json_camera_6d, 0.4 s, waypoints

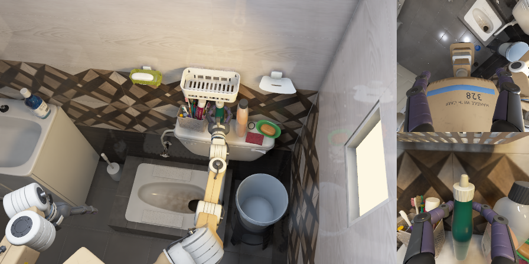R 95 -105 1489, 7 -80 59, 100 3 -8, 31, tips 0 -24 145, 0 24 146. L -353 261 921, 6 47 88, 81 -54 23, 126, tips 0 75 146, 0 -74 147. Camera 2379, -6 -47 -88
{"right": {"position": [0.095, -0.105, 1.489], "rotation": [-0.045, -0.593, -0.804, 0.996, 0.031, -0.079], "gripper": 0.031, "thumb": [0.000, -0.024, 0.145], "index": [0.000, 0.024, 0.146]}, "left": {"position": [-0.353, 0.261, 0.921], "rotation": [-0.582, -0.701, 0.412, 0.811, -0.535, 0.234], "gripper": 0.126, "thumb": [0.000, 0.075, 0.146], "index": [0.000, -0.074, 0.147]}}

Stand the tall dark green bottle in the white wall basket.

{"right": {"position": [0.077, -0.038, 1.421], "rotation": [-0.035, -0.585, -0.810, 0.988, 0.100, -0.115], "gripper": 0.016, "thumb": [0.000, 0.006, 0.132], "index": [0.000, -0.018, 0.124]}, "left": {"position": [-0.354, 0.262, 0.919], "rotation": [-0.582, -0.702, 0.412, 0.812, -0.536, 0.233], "gripper": 0.126, "thumb": [0.000, 0.075, 0.146], "index": [0.000, -0.074, 0.147]}}
